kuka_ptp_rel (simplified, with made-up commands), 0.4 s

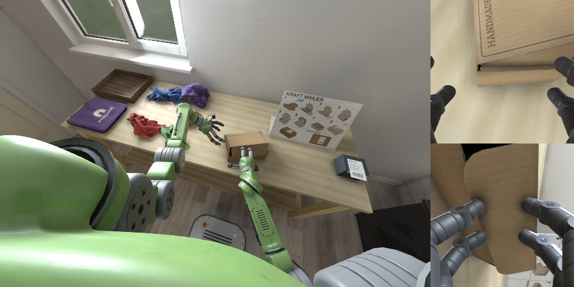R joints -33 -33 33 96 -15 -49 47, 502 -20 924, 84 16 -52, 51 9 85, 36, tips 18 -25 147, 18 27 148, -18 25 147, -18 -25 146. L joints 15 16 35 35 86 -113 42, 597 143 914, 12 -75 -65, -95 -29 16, 118, tips 19 59 147, 18 -75 146, -18 -59 147, -18 59 147. Torso joints 785. Base. Head 17 57. Camera 99 22 1618, 51 16 -84, 30 -95 0

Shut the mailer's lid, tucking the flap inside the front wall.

R: PTP_REL {A1 3.01, A2 -1.20, A3 -0.11, A4 0.30, A5 4.48, A6 5.75, A7 -9.66}
R: GRIP(34.9)
R: SET_thumb({thumb_x 0.0, thumb_y -1.0, thumb_z -0.2})
L: PTP_REL {A1 -6.42, A2 -2.98, A3 9.09, A4 0.96, A5 -8.40, A6 10.39, A7 28.69}
L: GRIP(112.3)
L: SET_thumb({thumb_x 0.0, thumb_y -4.7, thumb_z -0.1})
L: SET_index({index_x 0.0, index_y -1.1, index_z 0.0})
L: SET_middle({middle_x 0.0, middle_y 7.6, middle_z -0.2})
L: SET_ring({ring_x 0.0, ring_y -7.7, ring_z -0.1})
